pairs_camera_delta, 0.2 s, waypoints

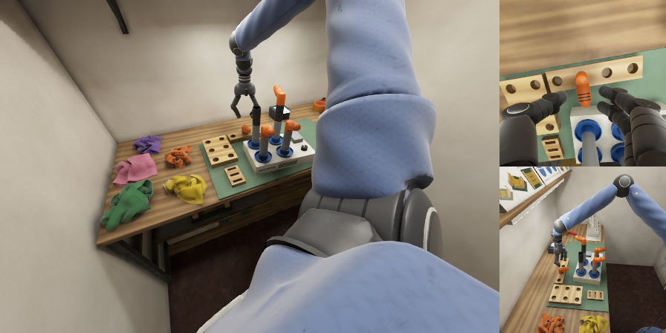R -25 -298 956, 0 72 69, 98 -13 13, 53, tips 0 -39 176, 15 37 178, -15 37 178. Base. Head -46 44. Camera 629, 0 -72 -70

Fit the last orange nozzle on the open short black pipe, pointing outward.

position x=+0 y=+32 z=+34 rotation rx=+0.1 ry=-10.0 rz=-8.8 grip=+1 thumb thumb_x=+0 thumb_y=+0 thumb_z=+0 index index_x=+0 index_y=+0 index_z=+0 middle middle_x=+0 middle_y=+0 middle_z=+0 | base forward=+0 left=+0 turn_left=+0.0 | head pan=+0.6 tilt=+0.2
